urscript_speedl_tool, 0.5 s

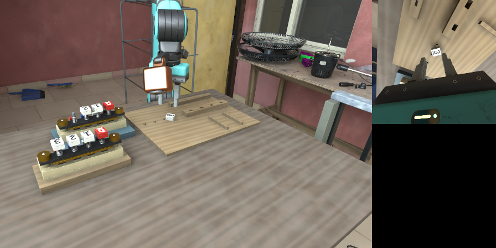R -39 332 774, 0 100 0, 97 0 -25, 38. Camera 402, 2 47 88, 100 -5 0

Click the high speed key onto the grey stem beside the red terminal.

speedl(in_tool([0.004, 0.006, 0.028, 0.01, 0.00, -0.02]), a=5)
rq_move(167)
